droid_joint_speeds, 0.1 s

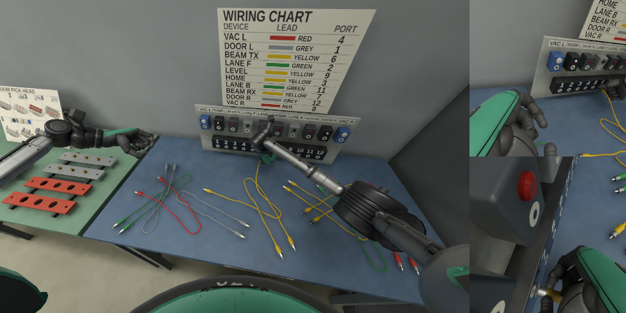R joints 49 16 -57 67 19 -81 159, 619 -124 66, 59 32 -74, -14 -86 -48, 1, tips 17 34 106, 19 56 109, 6 45 63, -10 42 56, -22 41 51. L joints 25 65 -24 87 117 -61 -2, 480 290 217, -21 -73 -65, -97 24 5, 11, tips 17 -28 106, 17 -66 108, 6 -43 74, -10 -40 66, -22 -39 60. Torso joints 385. Base. Head 0 45. Camera 86 0 595, 70 0 -72, 0 -100 0

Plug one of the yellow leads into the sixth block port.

[0.03, -0.04, 0.00, -0.10, -0.01, 0.07, -0.05, 1.00, 0.000, 0.000, 0.000, 0.000, 0.000, 0.000, 0.000, 0.000, 0.000, 0.000, 0.000, 0.000, 0.000, 0.000, 0.000, 0.03, -0.02, -0.01, -0.02, -0.02, -0.01, 0.00, 0.88, 0.000, 0.000, 0.000, 0.000, 0.000, 0.000, 0.000, 0.000, 0.000, 0.000, 0.000, 0.000, 0.000, 0.000, 0.000, 0.000, 0.000, 0.000, 0.00, 0.00, 0.00]
